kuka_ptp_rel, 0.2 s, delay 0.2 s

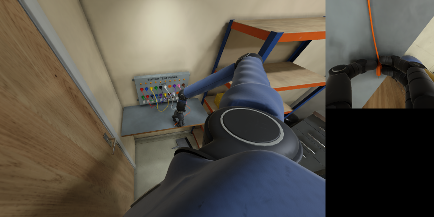R joints 77 79 -122 104 -45 -9 -62, 474 -622 2, 0 6 -100, -99 14 1, 6, tips 0 -18 158, 15 8 159, -15 15 160. Torso joints 919. Base. Head -44 46. Camera 111 -66 915, 49 -48 -73, -70 -72 0

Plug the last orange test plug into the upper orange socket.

GRIP(3.5)
SET_thumb({thumb_x 0.0, thumb_y 5.4, thumb_z -2.8})
SET_index({index_x 0.0, index_y 0.6, index_z -1.9})
SET_middle({middle_x 0.0, middle_y -3.9, middle_z -1.8})
